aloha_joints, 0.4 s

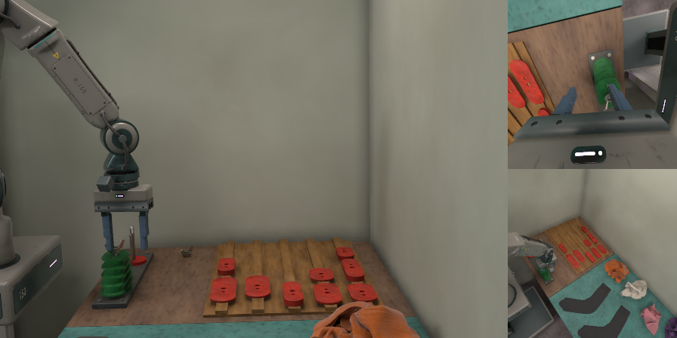R joints 52 14 56 140 -20 34 -65, 371 1 118, 0 1 -100, -100 10 0, 61. Torso joints 497. Base. Camera 648 -1321 478, -1 99 -16, 100 0 -3
[0.900, 0.240, 0.969, 2.439, -0.341, 0.586, -1.131, 0.56, 0.497, 0.000, 0.000, 0.000]

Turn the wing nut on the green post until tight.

[0.808, 0.244, 1.033, 2.453, -0.368, 0.594, -1.026, 0.56, 0.496, 0.000, 0.000, 0.000]
